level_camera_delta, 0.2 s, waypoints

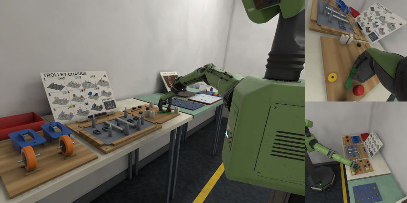R 106 353 1099, 0 100 0, -99 0 -12, 15, tips 16 33 124, 23 64 125, 7 62 125, -10 40 65. Base. Camera 383, 2 26 97, 100 -6 0

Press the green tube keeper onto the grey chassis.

R500500500499499500485t501513496i499495499m500494498r500500497 B500500499
